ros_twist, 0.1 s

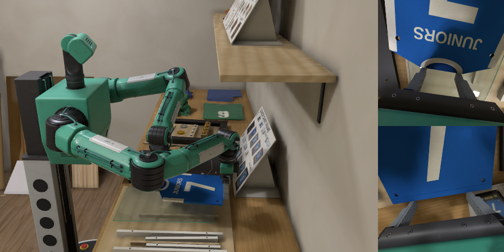R 674 -196 87, 2 0 -100, 11 99 0, 110. L 407 -166 87, -2 2 -100, -11 -99 -1, 64. Base. Camera 581 -1443 831, -4 93 -36, 100 4 -1

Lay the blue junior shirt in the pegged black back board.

right_twist: {linear: {x: -0.025, y: -0.012, z: 0.002}, angular: {x: -0.02, y: -0.02, z: -0.66}}
right_gripper: {position: 0.110}
left_twist: {linear: {x: 0.014, y: 0.152, z: 0.003}, angular: {x: 0.01, y: -0.03, z: -0.69}}
left_gripper: {position: 0.064}
cmd_vel: {linear: {x: 0.000, y: 0.000}, angular: {z: 0.00}}
